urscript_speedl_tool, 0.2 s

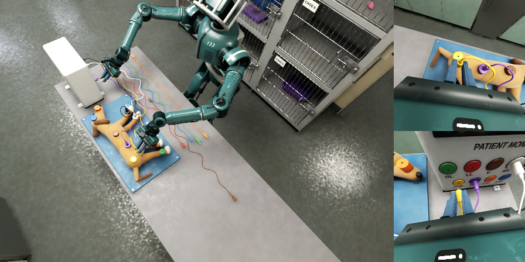R -505 1153 941, -65 69 -33, -62 -23 75, 13. L -222 1095 447, -52 71 -47, -67 0 75, 13. Base. Camera 1266, 6 89 46, 100 -7 0

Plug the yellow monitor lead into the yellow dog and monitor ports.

speedl(in_tool([-0.038, -0.001, 0.053, -0.01, -0.02, -0.01]), a=5) # right
rq_move(254) # right
speedl(in_tool([0.040, -0.003, 0.054, 0.00, 0.00, 0.00]), a=5) # left
rq_move(255) # left
set_base([0.000, 0.000, 0.00])
